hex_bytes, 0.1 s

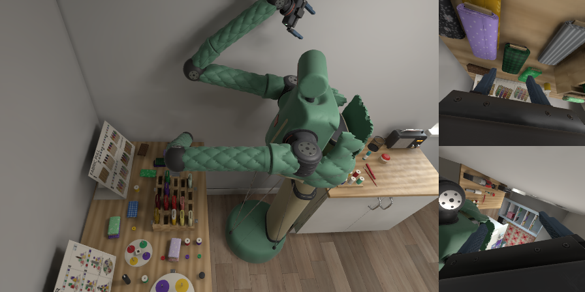R 462 497 1211, 84 52 16, 34 -74 58, 110. L -205 1369 1058, -59 81 -6, 10 0 -99, 64. Base. Camera 1462, 8 76 65, 99 -10 0

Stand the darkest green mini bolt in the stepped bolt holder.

80080080080080080000084B80785B8008008006B9800800800
